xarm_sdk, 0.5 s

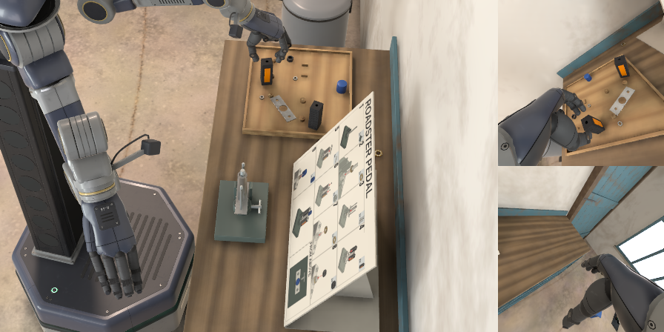R 341 -500 312, 0 0 -100, 57 -82 0, 96, tips 15 -12 123, 21 106 124, 4 106 125, -13 107 122, -28 104 102. L 414 250 98, 0 0 -100, -93 -36 0, 38, tips 15 -20 124, 24 -73 125, 7 -73 125, -10 -40 66, -21 -40 59. Base. Camera 715 -1166 1524, -14 60 -79, 97 25 1
right.set_servo_cartesian([341.1, -499.9, 312.1, -179.8, 0.1, 35.1])
right.set_gripper_position(850)
right.move_thumb(15.0, -12.0, 123.1)
right.move_index(21.1, 105.6, 124.2)
right.move_middle(4.0, 106.2, 125.3)
right.move_ring(-12.5, 106.7, 121.6)
right.move_little(-28.1, 104.4, 102.2)
left.set_servo_cartesian([414.3, 249.6, 97.6, -179.8, -0.1, -68.9])
left.set_gripper_position(339)
left.move_thumb(14.6, -19.8, 124.1)
left.move_index(24.0, -72.8, 125.2)
left.move_middle(6.7, -73.2, 125.2)
left.move_ring(-9.8, -39.9, 65.6)
left.move_little(-21.1, -39.6, 59.1)
base.move(0.0, 0.0, 0.0)

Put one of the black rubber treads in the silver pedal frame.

right.set_servo_cartesian([341.0, -499.8, 312.2, -179.8, 0.1, 35.1])
left.set_servo_cartesian([414.0, 249.0, 87.9, -179.9, -0.1, -68.4])
left.set_gripper_position(342)
left.move_thumb(14.7, -19.9, 124.1)
left.move_index(23.9, -73.7, 125.3)
left.move_middle(6.6, -73.2, 125.1)
left.move_ring(-9.9, -39.8, 65.6)
left.move_little(-21.6, -39.6, 58.4)
base.move(0.1, 0.0, 0.0)
